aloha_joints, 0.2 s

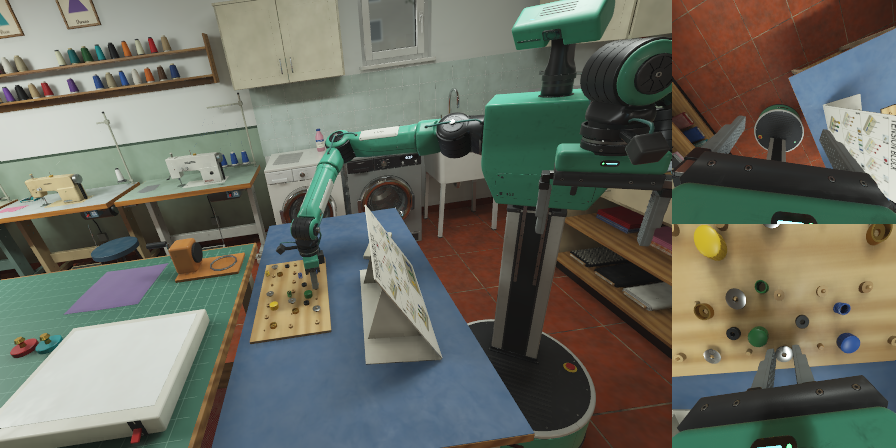R joints 49 86 -77 94 -95 62 -121, 439 -623 859, 0 -1 -100, -77 -64 0, 25. L joints 112 21 -93 83 -70 97 -117, 610 50 1253, 0 0 -100, 0 -100 0, 110. Torso joints 709. Base. Camera 1142 -34 1511, -75 -50 -44, -50 86 -12
[1.957, 0.358, -1.627, 1.453, -1.222, 1.691, -2.036, 1.00, 0.861, 1.503, -1.348, 1.635, -1.665, 1.087, -2.115, 0.23, 0.709, 0.000, 0.000, 0.000]

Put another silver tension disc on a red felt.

[1.958, 0.360, -1.627, 1.455, -1.221, 1.691, -2.034, 1.00, 0.860, 1.581, -1.338, 1.703, -1.640, 1.093, -2.125, 0.00, 0.709, 0.000, 0.000, 0.000]
